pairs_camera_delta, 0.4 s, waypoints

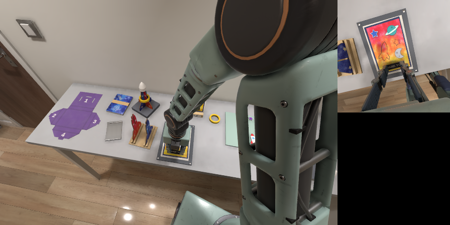R 31 167 695, 1 57 83, 99 13 -10, 40. Base. Camera 694, 0 -61 -79

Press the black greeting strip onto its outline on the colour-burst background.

position x=+0 y=+4 z=+5 rotation rx=+0.1 ry=+0.0 rz=+0.0
